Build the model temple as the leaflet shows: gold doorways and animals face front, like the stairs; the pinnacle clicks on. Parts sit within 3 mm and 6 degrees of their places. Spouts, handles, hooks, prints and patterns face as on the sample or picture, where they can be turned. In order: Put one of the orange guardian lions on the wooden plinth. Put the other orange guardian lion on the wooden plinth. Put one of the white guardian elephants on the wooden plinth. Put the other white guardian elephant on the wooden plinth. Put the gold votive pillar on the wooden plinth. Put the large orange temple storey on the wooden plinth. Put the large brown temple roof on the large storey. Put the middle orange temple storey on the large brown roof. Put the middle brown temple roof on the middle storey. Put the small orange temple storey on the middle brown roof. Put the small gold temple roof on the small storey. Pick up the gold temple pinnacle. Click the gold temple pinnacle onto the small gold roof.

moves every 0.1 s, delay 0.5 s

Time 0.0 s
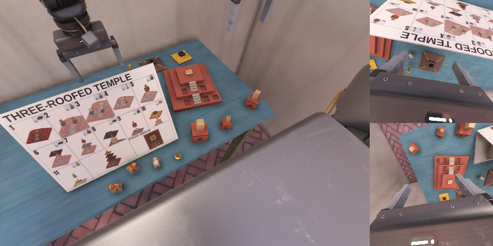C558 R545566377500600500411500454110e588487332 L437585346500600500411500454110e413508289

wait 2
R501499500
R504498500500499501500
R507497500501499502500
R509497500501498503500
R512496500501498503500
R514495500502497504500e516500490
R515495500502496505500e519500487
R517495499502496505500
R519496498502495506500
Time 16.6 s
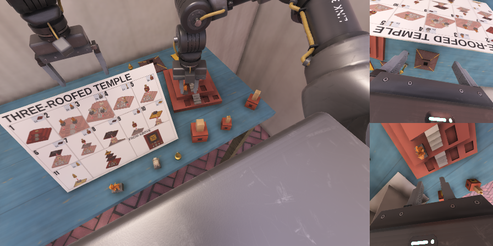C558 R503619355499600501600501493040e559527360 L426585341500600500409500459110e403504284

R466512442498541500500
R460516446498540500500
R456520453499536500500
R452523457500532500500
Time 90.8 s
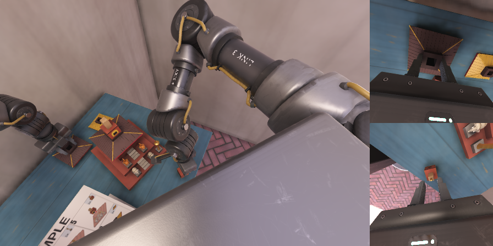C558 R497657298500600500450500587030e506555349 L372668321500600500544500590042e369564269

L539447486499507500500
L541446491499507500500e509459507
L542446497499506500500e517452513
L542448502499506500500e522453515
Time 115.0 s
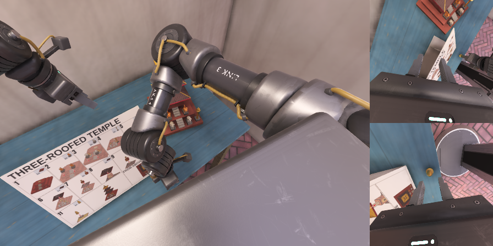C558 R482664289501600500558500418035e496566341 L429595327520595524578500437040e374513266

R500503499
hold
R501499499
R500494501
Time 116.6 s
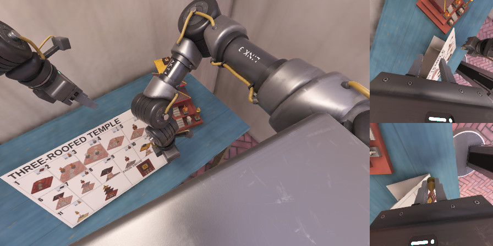C558 R483652314500600500553500415017e517548355 L429595327520595524578500437040e374513266

R501456549500505500500
R501457549501504500500e517470495
R501457549501503500500e512471493
R501457549500503500500
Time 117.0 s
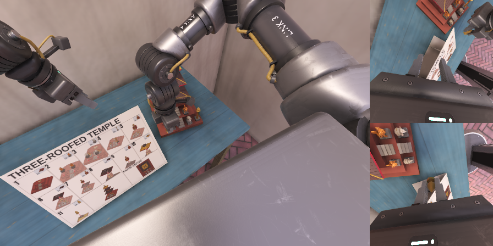C558 R483634335500600500548500412017e531531358 L429595327520595524578500437040e374513267

R501458547500504500500
R501462542
R501470534501502499500
R500479524
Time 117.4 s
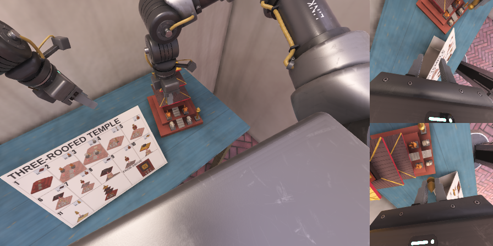C558 R484616355500600500542500409017e540519357 L429595327520595524578500437040e374513266

R499488515
R500496507
hold
hold
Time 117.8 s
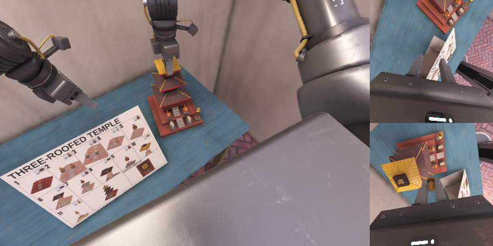C558 R484599374500600499538499408017e540511354 L429595327520595524578500437040e374513266

hold
hold
hold
R498499505
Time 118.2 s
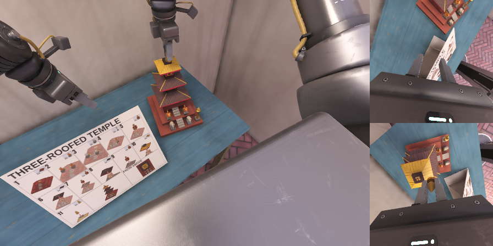C558 R484595380500600500538500407017e538510353 L429595327520595524578500437040e374513267

R497499511
R494501518
R493502522
R494504518
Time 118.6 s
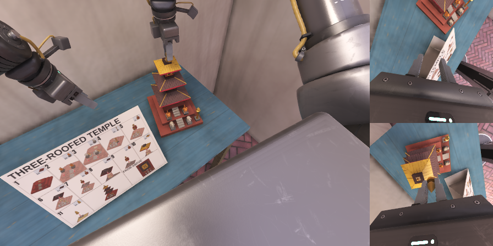C558 R484595380500600500538500407017e538510353 L429595327520595524578500437040e374513266

R496505511
R499506504
R500506501
R501507500
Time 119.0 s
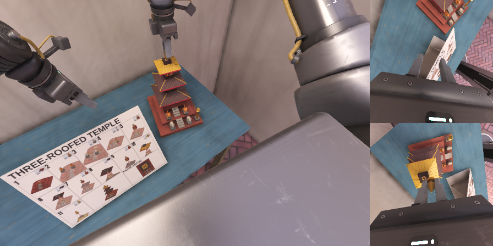C558 R482595386500600500538500407017e532512353 L429595327520595524578500437040e374513266

R500508500
R500508499
R500507499
R500504500
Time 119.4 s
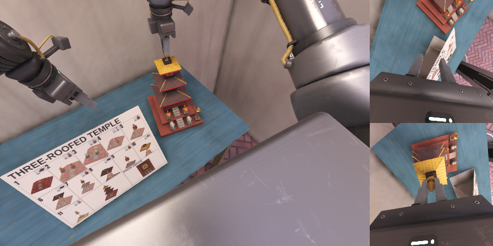C558 R481598389500600500538500407017e530514353 L429595327520595524578500437040e374513266

hold
hold
hold
R500506500
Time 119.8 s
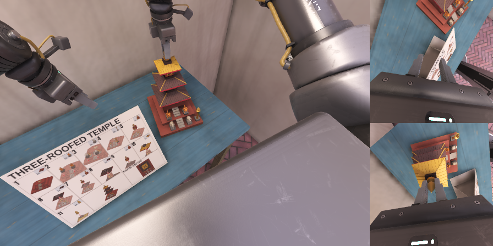C558 R481601389500600500538500407017e531516354 L429595327520595524578500437040e374513266

R500511500
R500516500e500506502
R500519500
R501520501499500500500
R501518501
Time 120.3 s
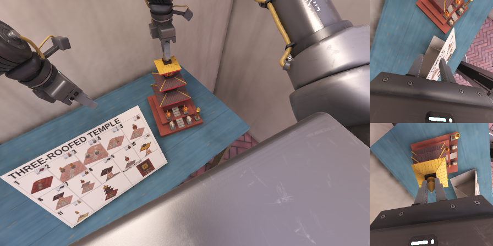C558 R481601389500600500538500407017e530517354 L429595327520595524578500437040e374513267

R501511501
R500504501
R500503501
hold
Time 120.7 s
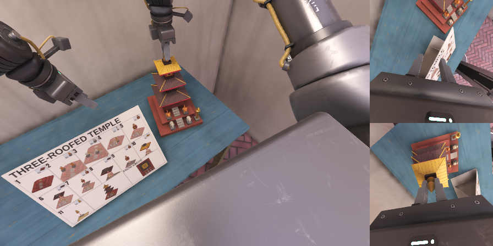C558 R481602390500600501537502407017e530517355 L429595328520595525578500437040e374513268

hold
hold
R501503500499500500511
hold
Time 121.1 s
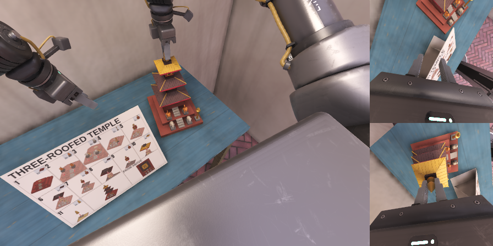C558 R481601389500600500537500407017e530516353 L429595327520595524578500437040e374513266

hold
hold
R501502498
R501495499
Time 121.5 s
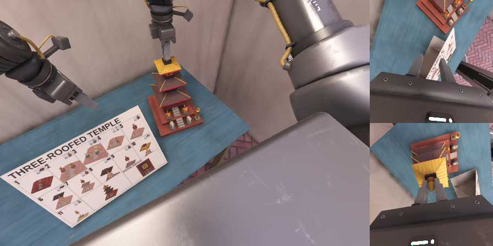C558 R481601389500600500537500407019e530516354 L429595327520595524578500437040e374513267

R501486499
R501473499
R502467498
R510474498
R521486498500500500532
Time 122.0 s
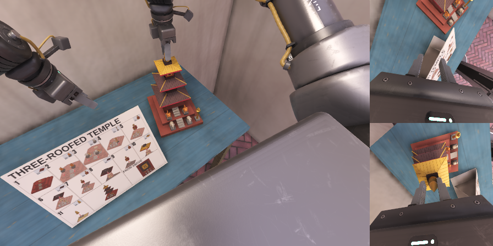C558 R481601389500600500537500407028e531516353 L429595327520595524578500437040e374513266

R539493498
R552494498e550488502
R552494497500500500500
R545495496
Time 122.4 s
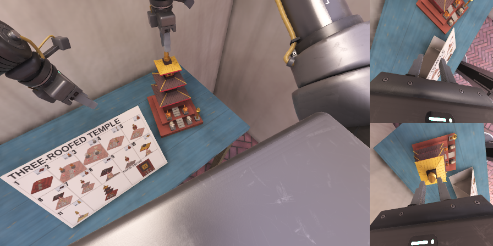C558 R483590389500600500537500407028e532510351 L429595327520595524578500437040e374513267

R531496496
R518497498
R507499500
hold
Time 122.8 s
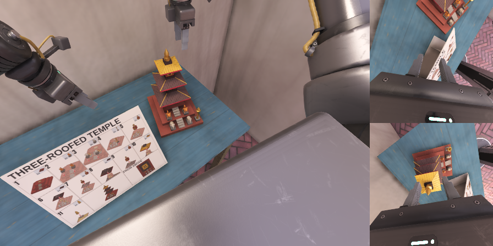C558 R500587388499600500537500407060e550505351 L429595327520595524578500437040e374513266

hold
hold
hold
hold
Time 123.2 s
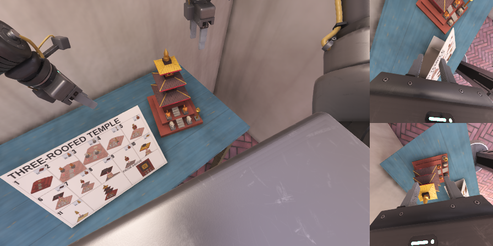C558 R510586387500600500537500407060e560504352 L429595327520595524578500437040e374513267

hold
hold
hold
hold
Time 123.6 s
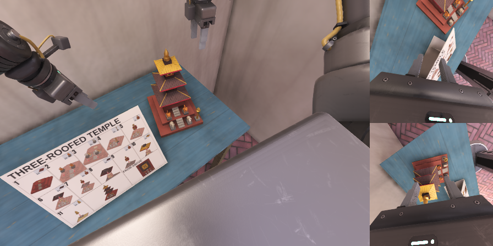C558 R510586387500600500537500407060e559504351 L429595327520595524578500437040e374513266

hold
hold
hold
hold
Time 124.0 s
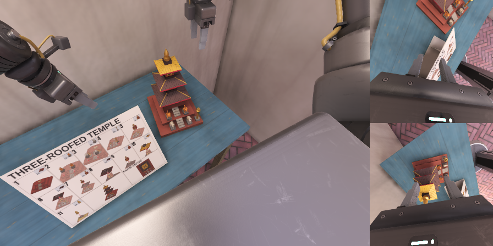C558 R510586387500600500537500407060e560504351 L429595327520595524578500437040e374513266

hold
hold
hold
hold
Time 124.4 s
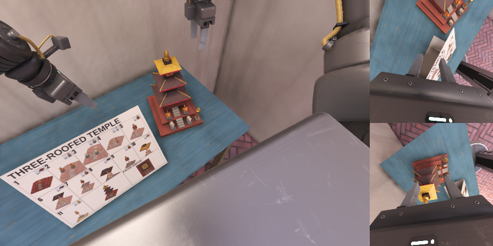C558 R510586387500600500537500407060e559504351 L429595327520595524578500437040e374513266

done
